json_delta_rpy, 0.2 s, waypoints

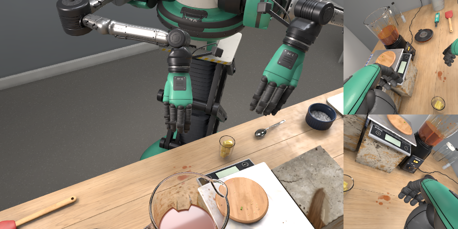R 423 85 149, 1 0 -100, 94 34 1, 63, tips 15 8 124, 21 86 125, 4 86 125, -12 87 122, -28 88 109. L 396 275 276, -3 -16 -99, -99 13 1, 68, tips 15 -7 125, 21 -90 126, 4 -90 125, -12 -90 122, -28 -91 108. Camera 1017 274 822, -64 -24 -73, -35 94 0

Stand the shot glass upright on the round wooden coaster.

{"right": {"position": {"x": 14.6, "y": -72.1, "z": 7.9}, "rotation": {"roll": -0.1, "pitch": 0.6, "yaw": -0.5}, "thumb": {"thumb_x": 0.0, "thumb_y": 0.0, "thumb_z": 0.5}, "index": {"index_x": 0.0, "index_y": 0.2, "index_z": 0.3}, "middle": {"middle_x": 0.1, "middle_y": -0.4, "middle_z": 0.7}, "ring": {"ring_x": 0.0, "ring_y": 0.2, "ring_z": 0.0}, "little": {"little_x": -0.5, "little_y": -0.6, "little_z": 0.3}}, "left": {"position": {"x": 0.9, "y": -40.5, "z": -93.2}, "rotation": {"roll": -7.7, "pitch": 0.9, "yaw": -5.7}, "grip": 0.74, "thumb": {"thumb_x": 0.1, "thumb_y": 3.3, "thumb_z": -0.3}, "index": {"index_x": 0.0, "index_y": 0.0, "index_z": -0.2}, "middle": {"middle_x": 0.0, "middle_y": 1.2, "middle_z": 0.0}, "ring": {"ring_x": 0.0, "ring_y": 0.2, "ring_z": 0.0}, "little": {"little_x": 0.4, "little_y": 0.2, "little_z": -0.1}}}
